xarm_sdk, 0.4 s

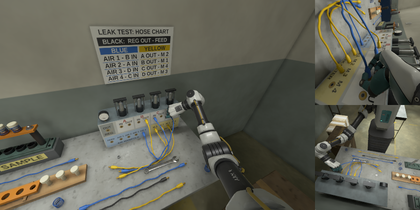R 619 -346 989, 63 9 -77, -13 99 0, 2, tips 24 35 105, 18 59 107, 6 45 62, -10 43 56, -22 42 51. Base. Head -22 33. Camera 81 -37 1499, 77 -31 -56, -38 -93 1
arm.set_servo_cartesian([619.2, -346.4, 989.0, 179.7, 39.5, -172.6])
arm.set_gripper_position(18)
arm.move_thumb(23.8, 35.2, 105.0)
arm.move_index(18.3, 58.9, 107.3)
arm.move_middle(6.3, 45.5, 62.0)
arm.move_ring(-10.0, 42.9, 55.7)
arm.move_little(-21.9, 41.6, 50.5)
base.move(0.0, 0.0, 0.0)
head.move(-22.0, 33.1)

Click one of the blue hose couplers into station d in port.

arm.set_servo_cartesian([621.1, -347.9, 989.6, 179.9, 39.6, -173.0])
arm.set_gripper_position(59)
arm.move_thumb(23.9, 30.9, 106.0)
arm.move_index(18.2, 62.4, 107.5)
arm.move_middle(6.3, 45.8, 61.5)
arm.move_ring(-10.2, 42.8, 55.6)
arm.move_little(-21.4, 41.6, 50.6)
